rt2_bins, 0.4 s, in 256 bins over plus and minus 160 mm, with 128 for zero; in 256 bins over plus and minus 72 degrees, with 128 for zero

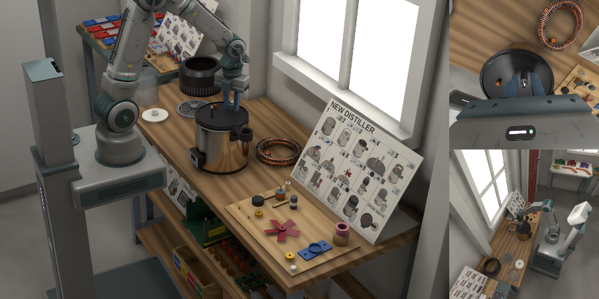R 463 4 209, -1 -1 -100, 58 -82 0, 26. Base. Camera -460 -1819 1363, 37 75 -55, 90 -44 0

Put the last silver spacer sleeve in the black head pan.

0 128 128 143 128 128 128 180 128 128 128
